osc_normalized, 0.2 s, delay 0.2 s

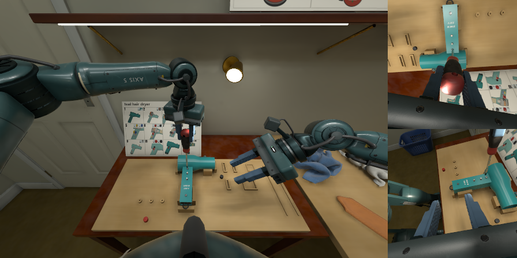R 326 -120 979, 1 77 -64, 100 0 0, 42. L 449 28 995, 0 0 -100, 30 95 0, 31. Base. Head 0 38. Camera 116 0 1289, 79 0 -61, 0 -100 0

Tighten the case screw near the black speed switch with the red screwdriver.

[0.000, 0.000, 0.000, 0.000, 0.000, 0.000, 0.23, 0.003, 0.001, -0.006, -0.001, 0.002, 0.093, 1.00, 0.000, 0.000, 0.000, 0.000, 0.000]
